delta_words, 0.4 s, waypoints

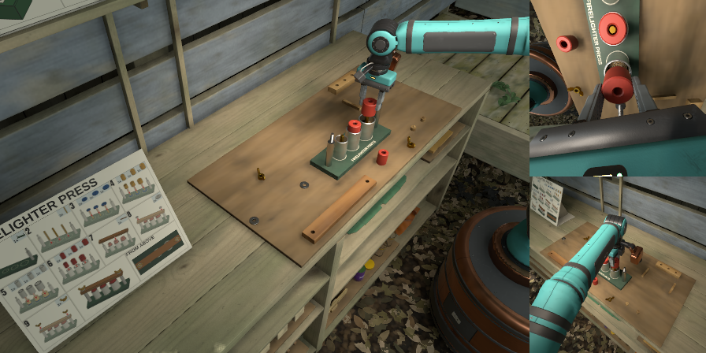R 334 800 1138, 0 100 0, -81 0 58, 45. Camera 960, 0 70 71, 100 0 0

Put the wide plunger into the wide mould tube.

R down 26 near 1 tipaway 0 close 9
